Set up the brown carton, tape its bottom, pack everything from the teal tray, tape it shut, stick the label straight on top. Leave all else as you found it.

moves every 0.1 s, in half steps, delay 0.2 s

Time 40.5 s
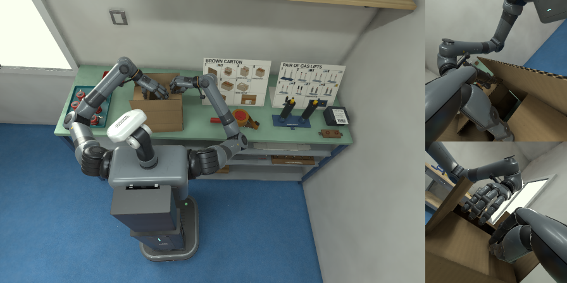C560 R460749464446584505416446508000t516542622i524551624m506550624r487552621e548758394 L437748449511599497404512525096t516511622i529395624m506394625r482393621e356736398

R497468506501520501500t504521490i499487494m500494497 L506526500503500514500t501497501
R500442506500528503500t503512494i499492496m500496498 L503514500t501498501
R500430506501534504500t502505498i500497499m500498500 Lm500499500
R499428504501536504500t500497501i500501501m500501501 Lt500498501
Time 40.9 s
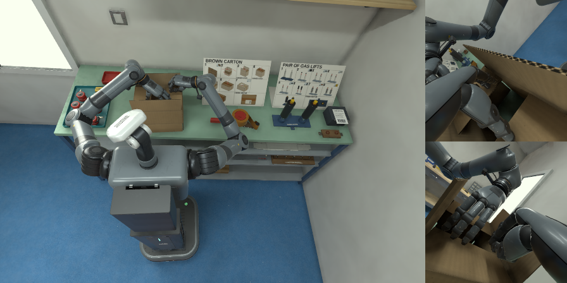C560 R459743465447584512418446520000t515544621i524551624m506550624r487552621e551756393 L439753449500600500403500525096t517511623i529395624m506393625r482393621e358735400

R499428504501534504500t500496501i500501501 L500506500t500498501
R499430507501534504500t500497500i500501500 Lt500499500
R497446520501534504500
R499470538503534503500 Lt500499500
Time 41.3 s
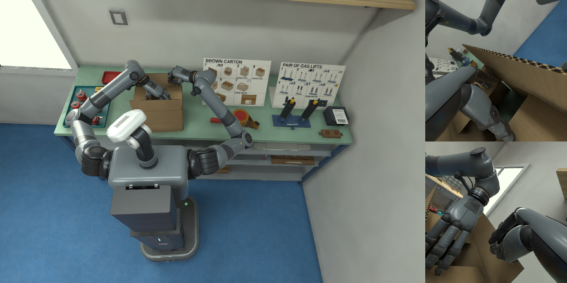C560 R459725467451582529430443543000t516540622i524552625m506551625r487552621e554751394 L439753449500600500403500525096t517512622i529395624m506394625r482393621e358735400

R498492554501534501500t501512495i499493497m500497498
R498504562501536501500t503524489i499485493m500493496
R498508562501534501500t504529485i499482491m500491494 Lm500498500
R499508555501528501500t503520490i499487494m500493496 Lt499499501
